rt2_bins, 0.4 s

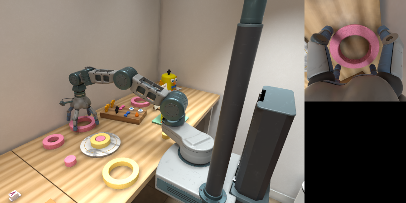R 739 55 37, 4 1 -100, 43 -90 1, 158, tips 0 -88 158, 89 0 158, 0 88 158, -89 0 158. Base. Camera -122 658 609, 48 -77 -41, -84 -54 3

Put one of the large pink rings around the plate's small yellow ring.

0 128 128 119 128 128 128 26 128 133 128 122 128 128 128 123 128 133 128 128 128 128 128
